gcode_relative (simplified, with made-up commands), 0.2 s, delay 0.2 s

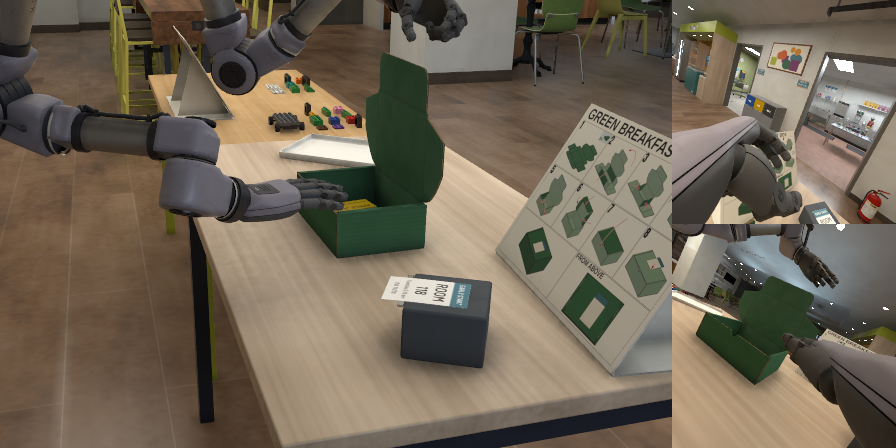R 295 -76 886, 21 44 -87, 63 62 47, 30, tips 56 104 75, 30 143 97, 5 154 102, -20 145 98, -44 122 86. L 486 119 1182, 3 -86 -51, -98 8 -19, 40, tips 15 -19 125, 23 -74 126, 5 -75 125, -11 -40 66, -27 -38 59. Base. Camera 581 -1209 1345, -17 92 -35, 98 19 1

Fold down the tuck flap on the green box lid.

T1 G91 G1 X0.0 Y0.0 Z0.0 A0.0 B0.0 C0.0 S30.0
T2 G91 G1 X0.0 Y0.0 Z0.0 A0.0 B0.0 C0.0 S39.8
